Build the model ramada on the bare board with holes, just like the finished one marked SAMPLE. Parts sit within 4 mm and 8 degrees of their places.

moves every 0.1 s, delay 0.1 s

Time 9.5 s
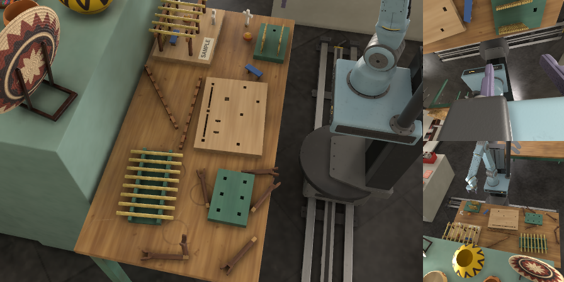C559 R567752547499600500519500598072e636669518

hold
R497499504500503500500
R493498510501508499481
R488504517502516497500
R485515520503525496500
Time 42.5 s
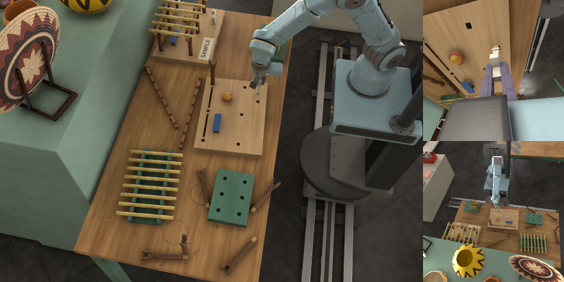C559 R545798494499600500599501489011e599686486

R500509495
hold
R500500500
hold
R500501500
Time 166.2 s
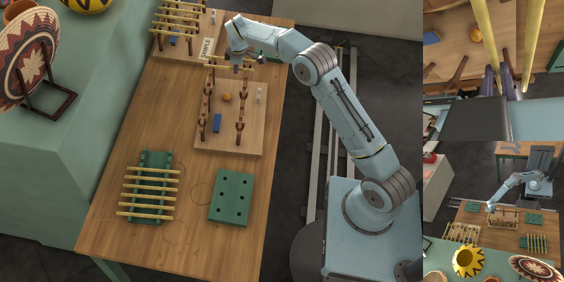C559 R524791504499600500513500599011e574717444

R500501500
hold
hold
hold
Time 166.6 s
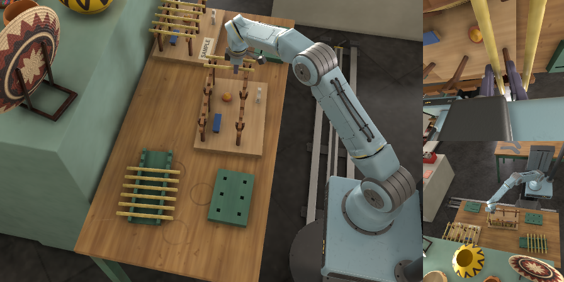C559 R524791504499600500513500599021e574717444

R500500499
R500497498
R500487498
R498476496
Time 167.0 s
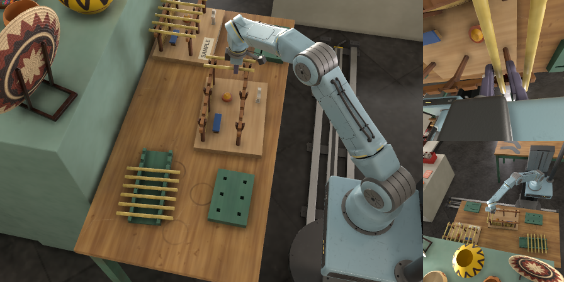C559 R524790503499600500513500599021e574716443

R489473484
R478477470
R472487461e492486480
R470495458500499500500
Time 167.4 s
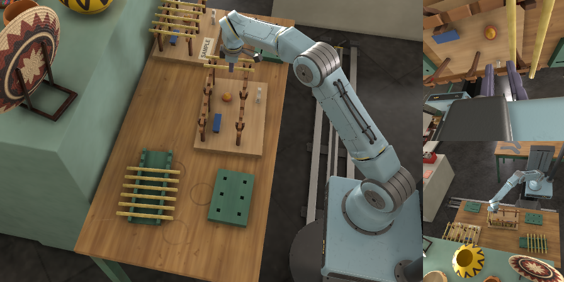C559 R518780494499600500513500599021e573710438

R469500457
R469502456
R469502456
R469502456500499500500
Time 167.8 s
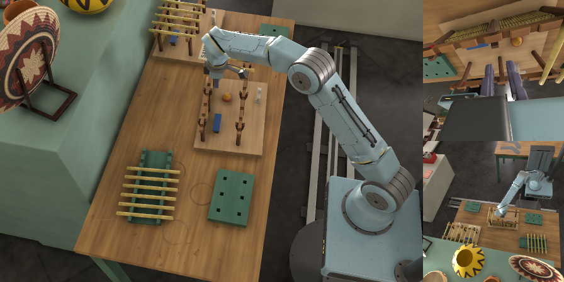C559 R504780475499600500512500599021e568707429

R468502456
R468502456
R469502457
R469503457500499500500
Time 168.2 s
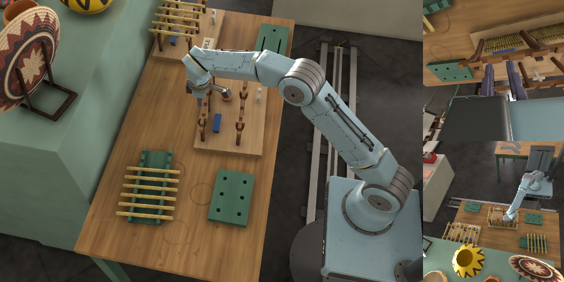C559 R490781456499600500512500599021e560706419

R469505457
R469508457
R470510457
R470514457500499500500
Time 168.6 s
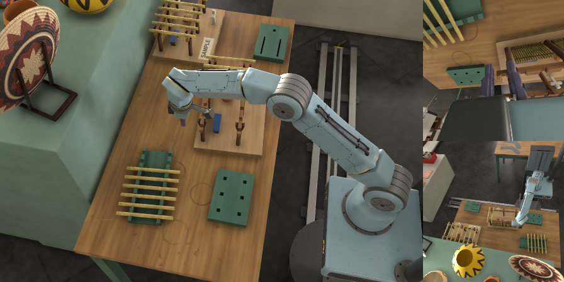C559 R477783437499600500511500599021e552710410

R470519459
R472525461
R476532467
R480539472500499500500
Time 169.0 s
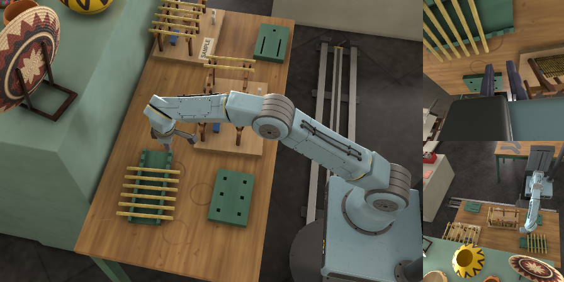C559 R465792419499600500510500600021e542720401

R487544482
R494542492
R498534498
R499525499
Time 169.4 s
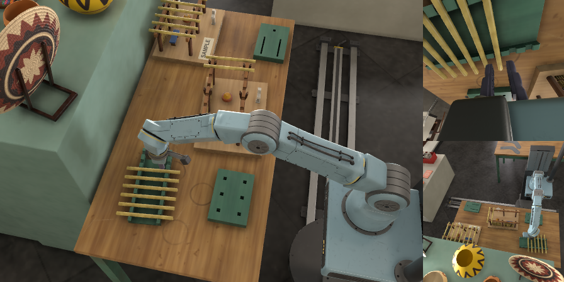C559 R460810413500600500509500600021e536732397

R500512500
R500503500
hold
hold
R495510500
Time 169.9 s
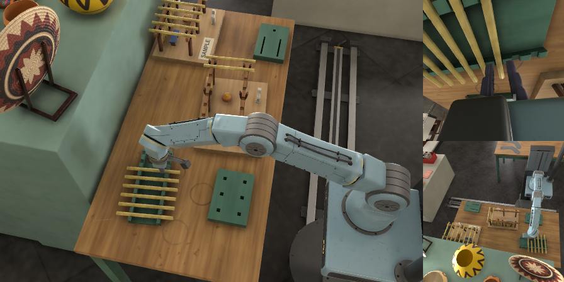C559 R459815412500600500509500600021e534735397

R490519501
R492520502499500500500
R498514503
R500507502
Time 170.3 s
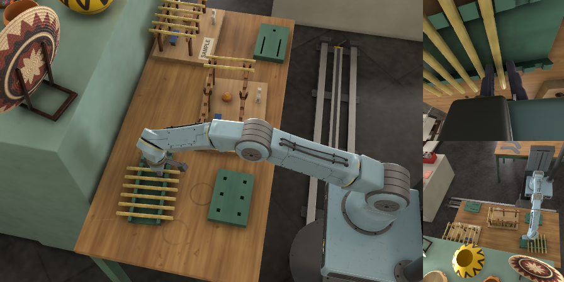C559 R457821413500600499509501600021e532743398

hold
hold
R500500500500500500479
hold
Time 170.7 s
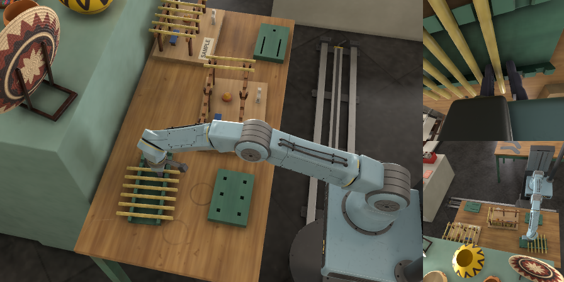C559 R457823413499600499509501600021e532744398

hold
hold
hold
hold
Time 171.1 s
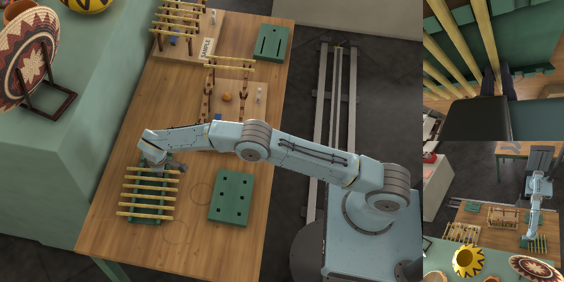C559 R457823413499600499509501600011e532744398

hold
hold
R500488500
R500474500
R501459501
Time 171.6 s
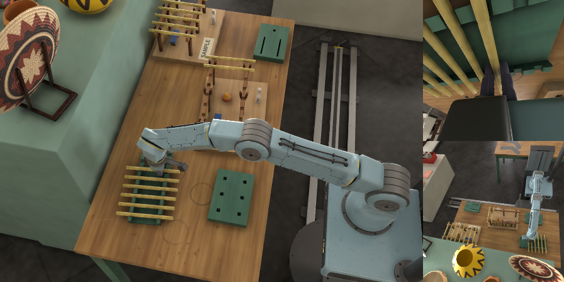C559 R457820413499600499509501600011e532743398

R502452502
R506449507
R511452514
R518458522500501500500
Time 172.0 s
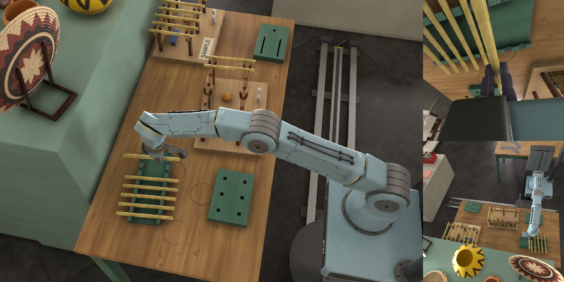C559 R458799415499600499509501600011e536732398

R524465529
R529473535
R531480537
R532485538
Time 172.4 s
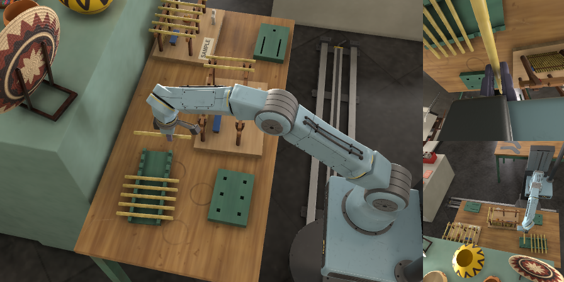C559 R470785428499600499510501599011e544718403

R533489539500501500500
R534493541
R534495541
R534497541
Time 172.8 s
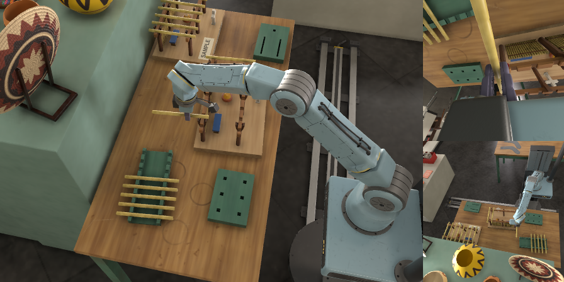C559 R484781446499600499511501599011e554709412

R533498540
R533499540501501499500
R533499540
R534499541500501500500
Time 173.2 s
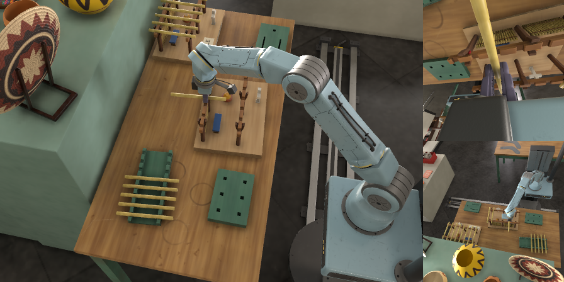C559 R499780464499600500512500599011e563705420

R534500541
R534501541
R533502540500501500500
R529506534
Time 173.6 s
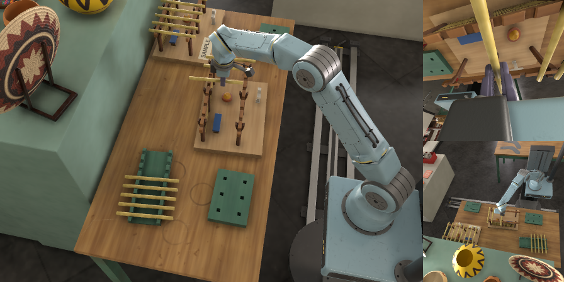C559 R513780482499600500512500599011e570704429

R524510528
R515513518
R508513510e505505510
R503508503
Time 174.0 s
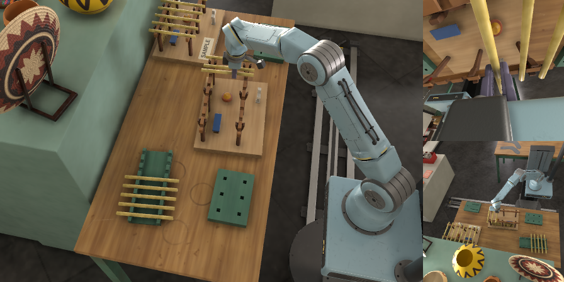C559 R522785492499600500513500599011e575707436

hold
hold
hold
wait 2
R500504500
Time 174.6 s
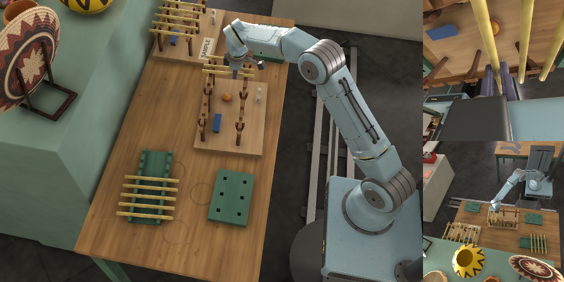C559 R523786493499600500513500599011e576707437

R500508500
R500509500
R499508500
R499508500
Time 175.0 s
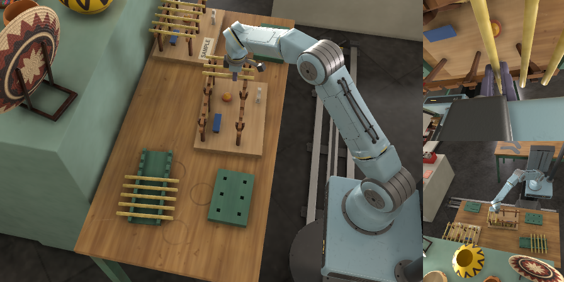C559 R523789493499600500513500599011e575708438

R500507500
hold
R500501500
hold
hold
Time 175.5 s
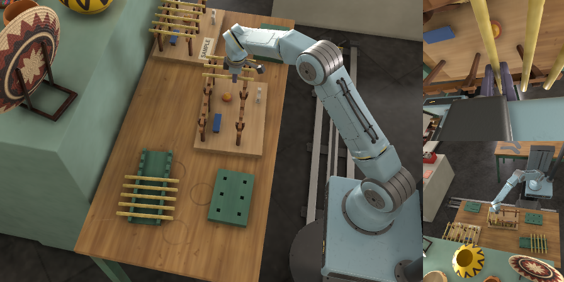C559 R523791493499600500513500599011e575709438

R500501500500500500510
hold
hold
hold
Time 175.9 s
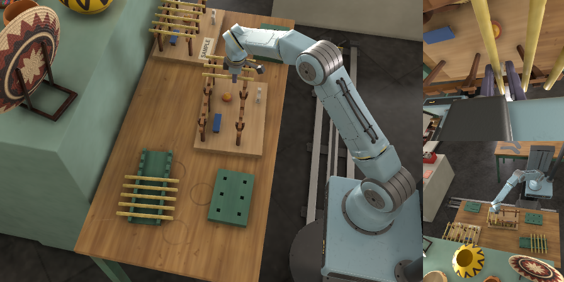C559 R523791493499600500513500599021e575709438

hold
hold
R500500499
R500498498
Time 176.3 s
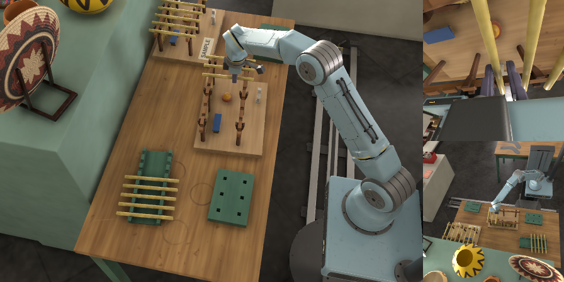C559 R523791493499600500513500599021e575709438

R500487498
R498477496
R488475484
R478480470
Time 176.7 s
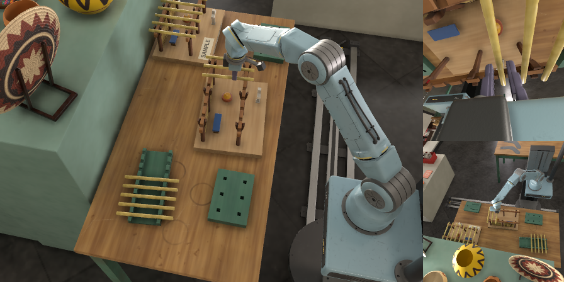C559 R522784491499600500513500599021e575707436

R472488461
R470495458
R469500457500499500500
R469502458
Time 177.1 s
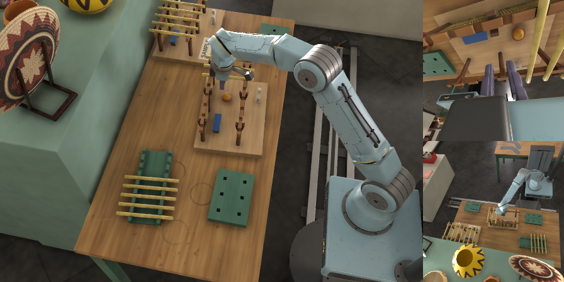C559 R509780474499600500513500599021e571702427

R469502458
R469502458
R470501458500499500500
R470501458
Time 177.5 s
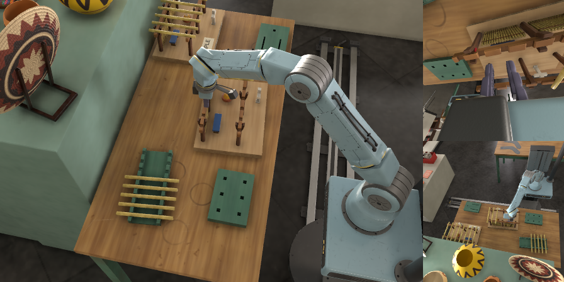C559 R496781455499600500512500599021e564702418

R469502457
R469503458500499500500
R469506458
R469508458
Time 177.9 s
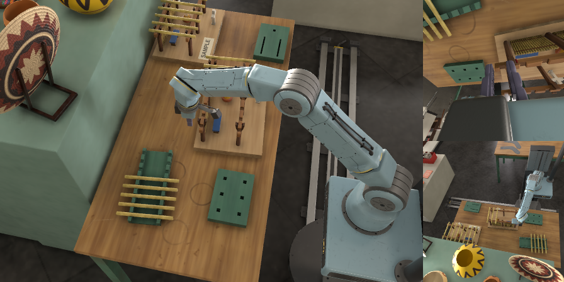C559 R482782436499600500511500599021e556705409

R470510458
R470513459500499500500
R471519461
R473525462
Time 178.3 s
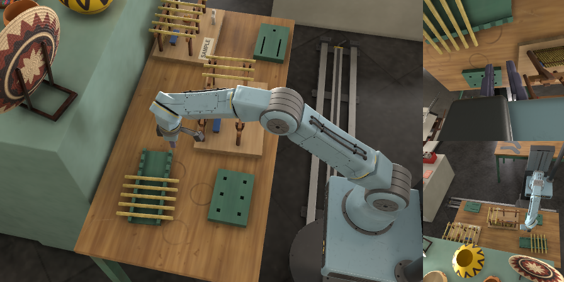C559 R469787418500600500510500600021e547712400

R478533469
R481540475500499501500
R488542484
R494541491
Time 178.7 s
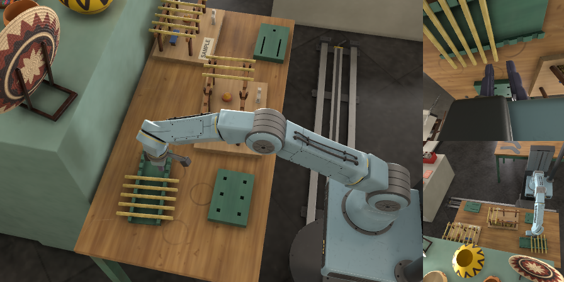C559 R460802405499600500509500600021e538725393

R498534498
R499524500
R500512500
hold
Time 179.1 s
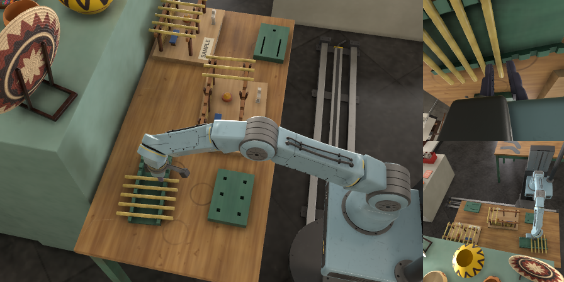C559 R459815404499600500509500600021e534733393

hold
hold
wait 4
R494509501
R489518501
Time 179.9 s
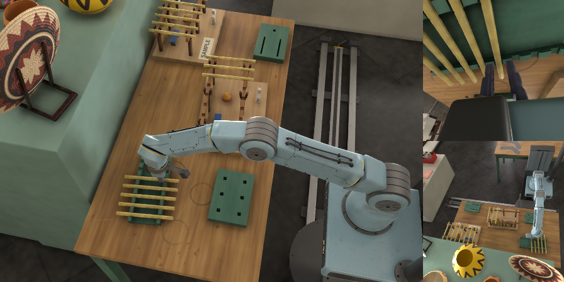C559 R459815404499600500509500600021e534733393

R492521501499500499500
R498515502
R500507502
hold
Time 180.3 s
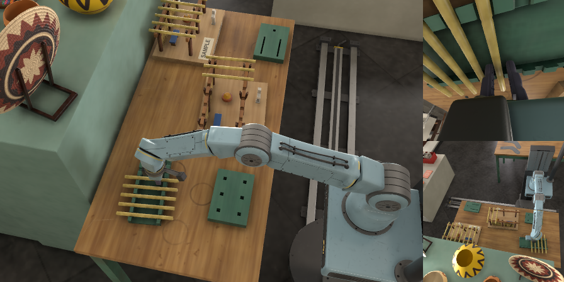C559 R456823405500600499509501600021e531742393

R500500500
R500500500500500500479
hold
R500500500
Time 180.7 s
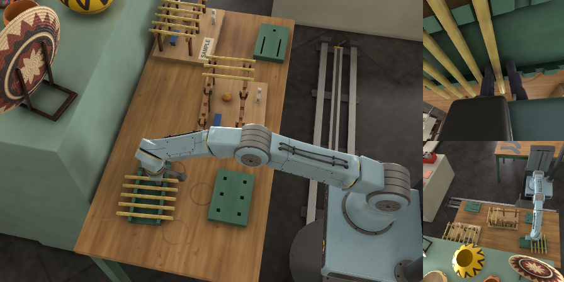C559 R456823405500600499509501600020e531743393

hold
hold
hold
hold
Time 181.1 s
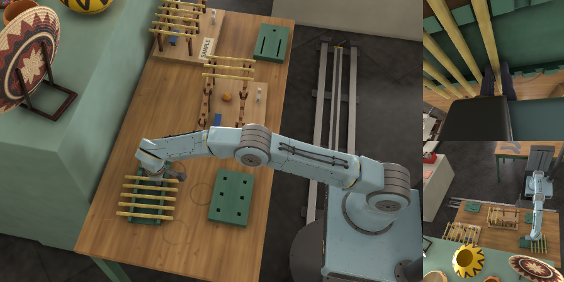C559 R456823405500600499509501600011e531743393

hold
R500487500
R500472501
R502457503
R505452506
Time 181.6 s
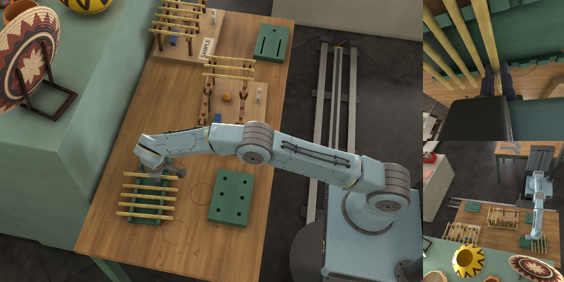C559 R456815405499600499509501600011e532739393

R512452514
R519456522500501500500
R525463530
R529471534
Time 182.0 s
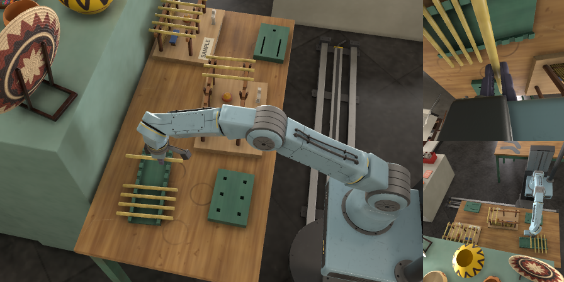C559 R462795412499600499510501600011e538725395

R532478538
R534482540500501499500
R534487540
R534491540
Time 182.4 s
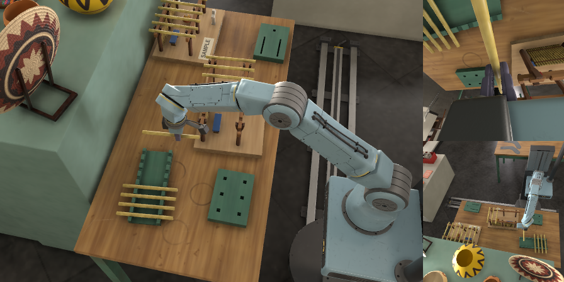C559 R476786429499600499511501599011e549711404

R535493541e525483522
R536493542500501500500e525486522
R535495542e523489520
R535496541
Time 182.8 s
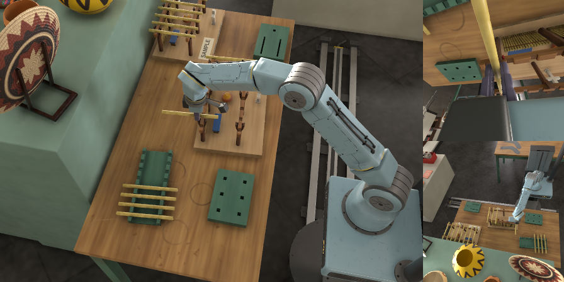C559 R492783447499600499512501599011e559704413

R535496541
R535496541500501500500
R535496541
R535498540
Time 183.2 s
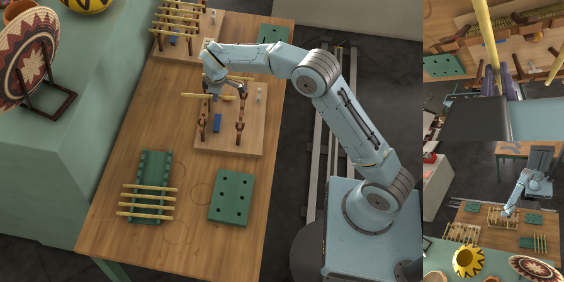C559 R507781465499600499512501599011e568700421

R531503536
R526508531501501500500
R517511520
R509512511
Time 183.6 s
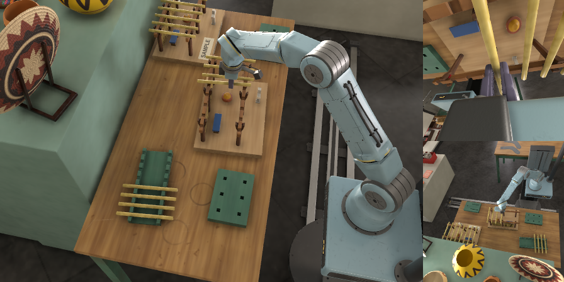C559 R520783480499600500513500599011e575700429

R503508504
hold
hold
hold
R499504500
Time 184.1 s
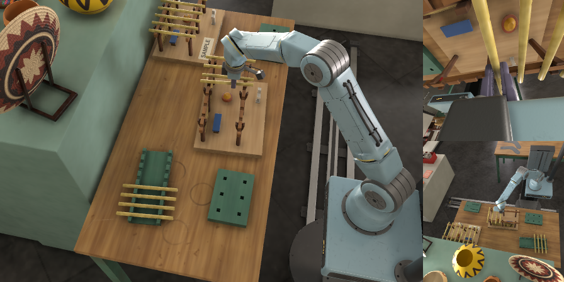C559 R521785482499600500513500599011e576701431

R500508500500501501500
R500510500
R500508500
R499508500
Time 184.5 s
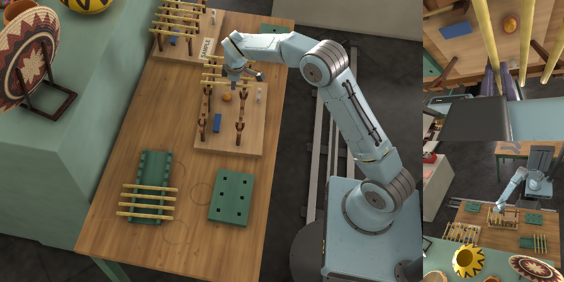C559 R521788482498600500514500599011e575702431

R500507500
hold
hold
hold
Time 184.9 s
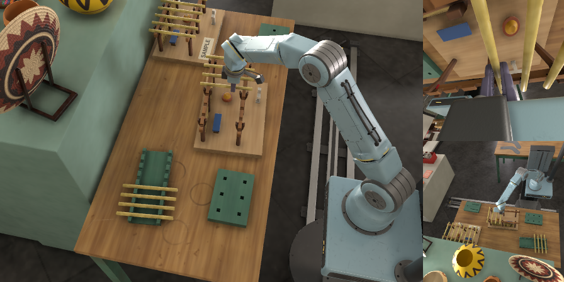C559 R521791482498600500514500599011e575703432

R500501500499500500510
hold
hold
hold
hold
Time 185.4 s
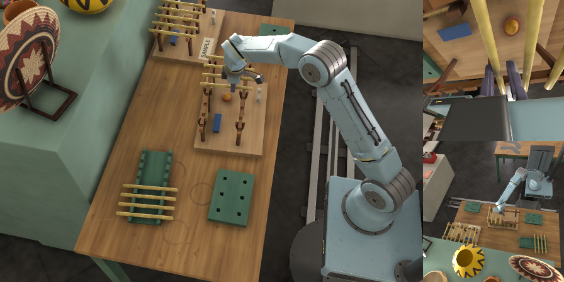C559 R521791482498600500514501599021e575703432

hold
R500500499
R500498498
R500488498
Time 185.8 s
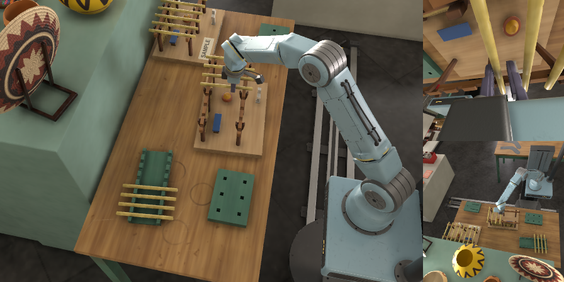C559 R521791481498600500514501599021e575703432

R498477497
R491471487
R482472475
R474482465
